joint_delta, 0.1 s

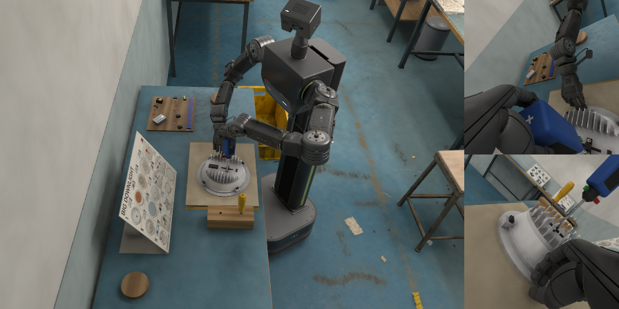R joints 0 42 -41 118 48 -39 -23, 352 -64 15, 12 23 -97, 44 86 26, 6, tips 13 30 104, 20 49 105, 6 48 105, -9 34 56, -18 33 50. L joints 103 49 -109 121 105 -44 -16, 404 66 239, -4 2 -100, -14 99 2, 35, tips 4 -16 103, 23 -62 105, 8 -65 105, -9 -36 47, -18 -35 43. Torso joints 787. Base. Camera 1035 1029 1410, -38 -56 -74, -86 51 5

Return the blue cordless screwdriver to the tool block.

R500498498494501504496504t500495501i500501500r500500499l500500500 L523505480528425522628485t503469489i497513497m498514496r500501500l500500500 B500500500
